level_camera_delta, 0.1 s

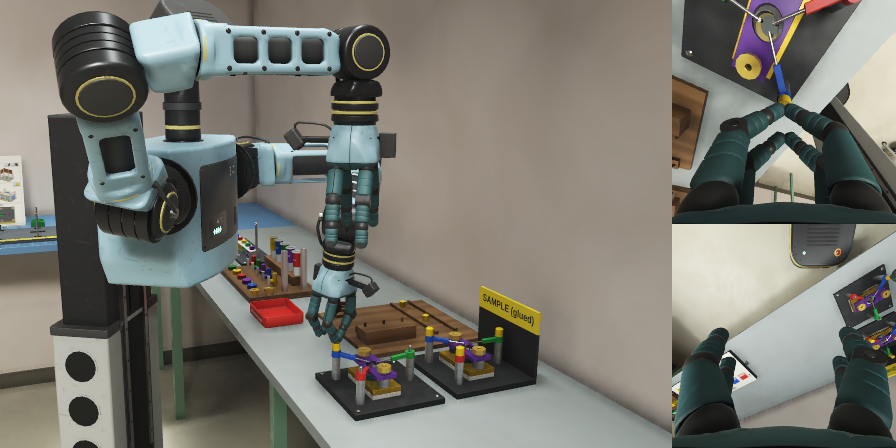R 24 185 892, 0 100 0, 16 0 99, 112, tips 19 -66 131, 19 66 131, -19 66 131, -19 -66 131. L -10 464 1251, -11 99 8, -61 0 -79, 0, tips 18 7 131, 19 -6 132, -19 -5 131, -19 7 131. Base. Camera 566, 0 20 98, 100 -1 0

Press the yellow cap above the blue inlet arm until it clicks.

L499509501500500500500t500497498i500506498m500506497r500495498 B500500500
